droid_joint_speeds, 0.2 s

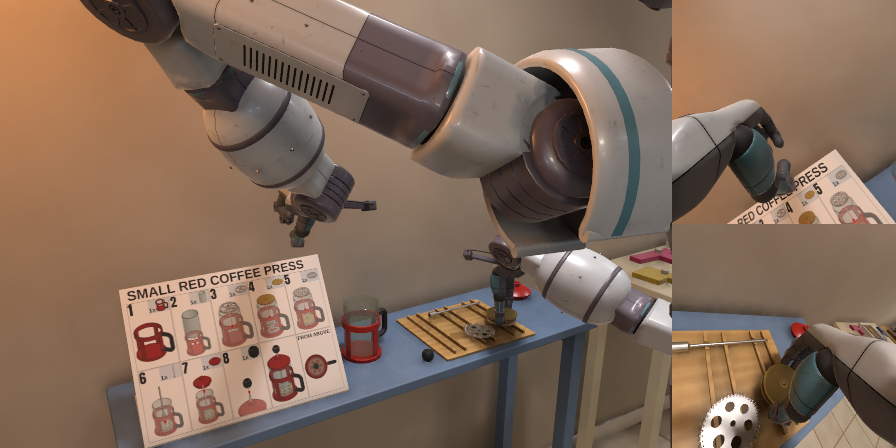R joints 27 16 -31 102 -10 -94 62, 654 -140 48, 0 0 -100, 83 -56 0, 71, tips 21 10 154, 30 102 155, 5 102 154. L joints -19 122 -6 137 -4 -59 123, 573 413 346, 50 18 -85, -85 -9 -52, 12, tips 24 -35 133, 26 -81 135, 8 -54 93. Torso joints 566. Base. Camera -525 583 699, 93 -23 -29, -25 -97 -3

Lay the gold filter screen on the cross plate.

[-0.01, -0.01, 0.00, -0.03, -0.01, 0.04, 0.01, 0.53, 0.000, 0.000, 0.000, 0.000, 0.000, 0.000, 0.000, 0.000, 0.000, 0.00, 0.00, 0.00, 0.00, 0.00, 0.00, 0.00, 0.90, 0.000, 0.000, 0.000, 0.000, 0.000, 0.000, 0.000, 0.000, 0.000, 0.000, 0.000, 0.000, 0.00]
